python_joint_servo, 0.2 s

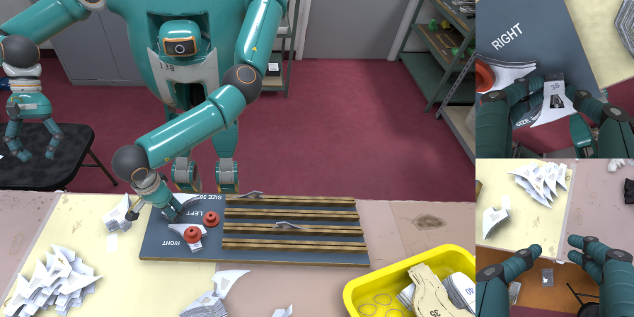R joints 23 66 -10 133 51 -88 123, 434 -321 187, 54 0 -84, 22 -96 14, 33, tips 0 -26 145, 12 25 146, -12 25 147. L joints 79 7 -59 45 68 -96 107, 497 -13 52, -18 8 -98, -54 -84 3, 26, tips 0 22 145, 12 -21 147, -12 -22 147. Torso joints 481. Base. Camera 913 195 716, -67 -4 -74, -4 100 -1
right.servo_j([0.408, 1.156, -0.167, 2.314, 0.890, -1.533, 2.145])
right.gripper.move(0.033)
right.move_thumb(0.000, -0.026, 0.145)
right.move_index(0.012, 0.025, 0.146)
right.move_middle(-0.012, 0.025, 0.147)
left.servo_j([1.379, 0.129, -1.028, 0.782, 1.188, -1.678, 1.861])
left.gripper.move(0.026)
left.move_thumb(0.000, 0.022, 0.145)
left.move_index(0.012, -0.021, 0.147)
left.move_middle(-0.012, -0.022, 0.147)
torso.move(0.481)
base.move(0.000, 0.000, 0.000)

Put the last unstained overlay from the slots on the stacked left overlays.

right.gripper.move(0.034)
left.servo_j([1.374, 0.123, -1.030, 0.771, 1.182, -1.668, 1.854])
left.gripper.move(0.023)
left.move_thumb(0.000, 0.020, 0.145)
left.move_index(0.012, -0.021, 0.146)
left.move_middle(-0.012, -0.020, 0.146)
